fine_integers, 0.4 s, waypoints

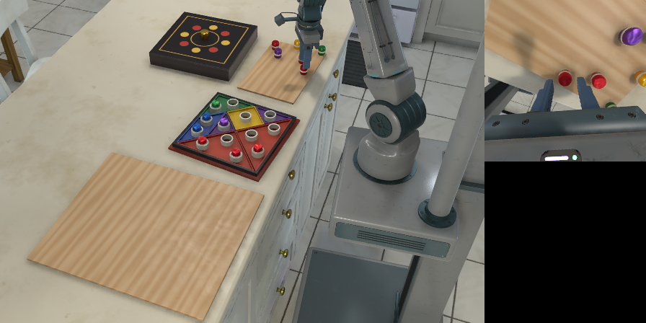R 339 -350 57, 1 0 -100, 41 -91 0, 37. Base. Camera 142 1175 1096, 18 -70 -69, -97 -25 0
33875,-35024,5659,-30680,-6650,-160,3685,0,0,0

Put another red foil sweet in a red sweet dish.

33874,-34994,3722,-30705,-6637,-147,3685,0,0,0
